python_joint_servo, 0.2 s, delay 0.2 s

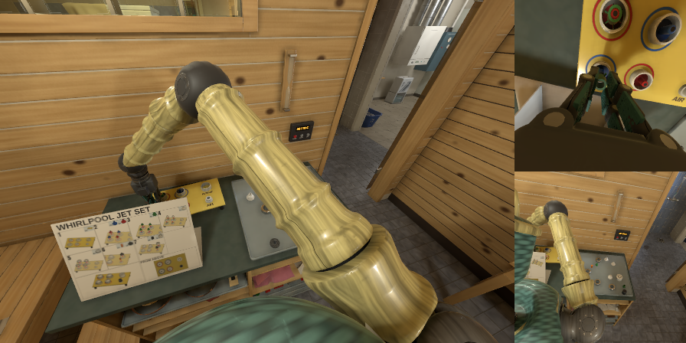R joints 118 -15 34 74 -31 -50 56, 788 215 133, 0 0 -100, -10 -100 0, 16. Torso joints 715. Base. Head -22 40. Camera 129 -31 754, 71 -28 -64, -37 -93 0
arm.servo_j([2.055, -0.253, 0.594, 1.289, -0.544, -0.874, 0.975])
arm.gripper.move(0.016)
torso.move(0.715)
base.move(0.000, 0.000, 0.000)
head.move(-0.379, 0.698)

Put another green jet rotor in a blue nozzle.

arm.servo_j([2.051, -0.253, 0.591, 1.286, -0.544, -0.872, 0.973])
arm.gripper.move(0.000)
head.move(-0.376, 0.698)
